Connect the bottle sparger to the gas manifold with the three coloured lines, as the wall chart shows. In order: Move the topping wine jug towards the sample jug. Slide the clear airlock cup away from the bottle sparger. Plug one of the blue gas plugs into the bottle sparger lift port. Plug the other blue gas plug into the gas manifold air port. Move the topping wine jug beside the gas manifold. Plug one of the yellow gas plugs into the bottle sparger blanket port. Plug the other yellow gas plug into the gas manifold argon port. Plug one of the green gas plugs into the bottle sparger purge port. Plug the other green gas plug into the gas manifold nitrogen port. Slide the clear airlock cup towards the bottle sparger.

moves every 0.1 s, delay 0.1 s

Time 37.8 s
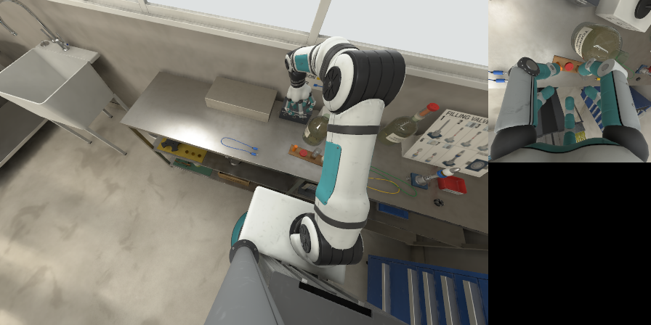C566 R574660396533594488551471419061t500461646i536488646m522531647r478531646l463488646e556552314

R553496498500505499500
R552499498500504500500
R549502498500504500500
R545505498501505499500
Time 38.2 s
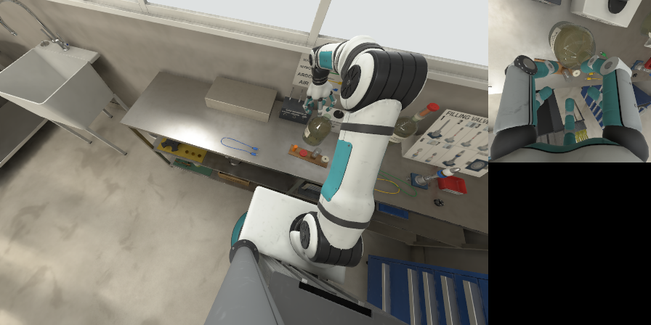C566 R596658396532594485545471416068t500458646i540487646m525534647r476534646l460487646e566554315

R534510498500505499500
R524511499500504500500
R512508499500503500500
hold
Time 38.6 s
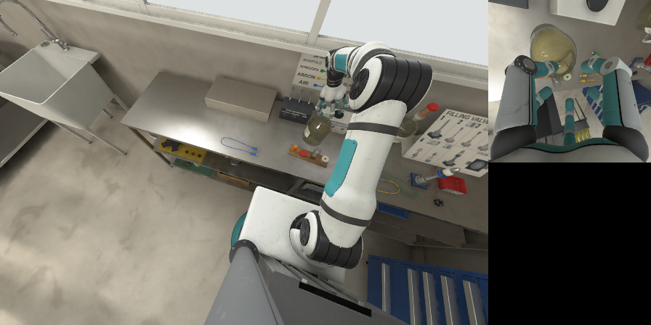C566 R611662396531593483539471413068t500458646i540487646m525534647r476534646l460487646e572558317

R500499498
hold
R500500498
R499506497
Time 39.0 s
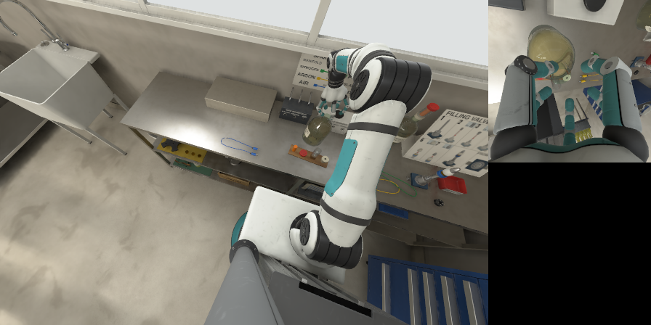C566 R612663396531593483538471412068t500458646i540487646m525534647r476534646l460487646e573559318

R498513496
R497521496
R498525497
R499522497
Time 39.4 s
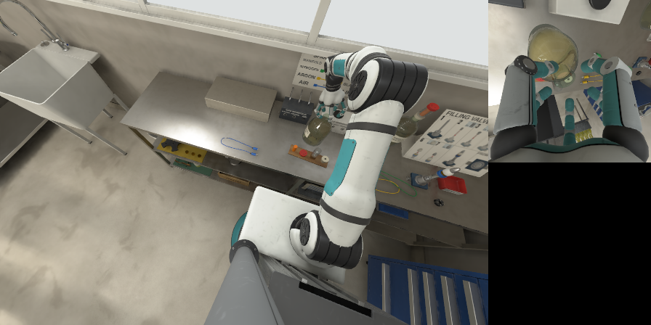C566 R611668396531593483538471412068t500458646i540487646m525534647r476534646l460487646e573560319

R500516498
R501507498
R501502499
hold
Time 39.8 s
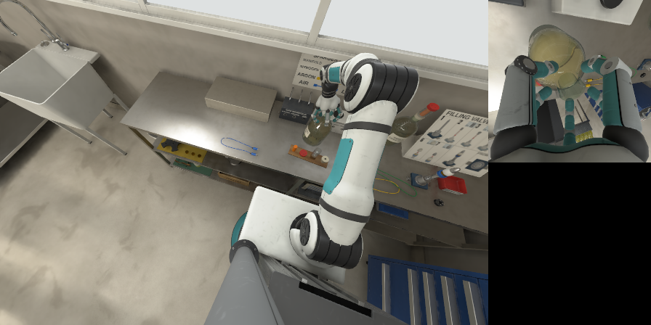C566 R611676395531593483538471412068t500458646i540487646m525534647r476534646l460487646e573563321

Rt500501500i499500500m499499500r501499500l501501500
Rt500505500i495501500m497496500r503496500l505502500
Rt500508500i492503500m495493500r505493500l508503500
Rt500510500i490503500m494491500r506491500l510503500
Rt500511500i489504500m493490500r507491500l511503500
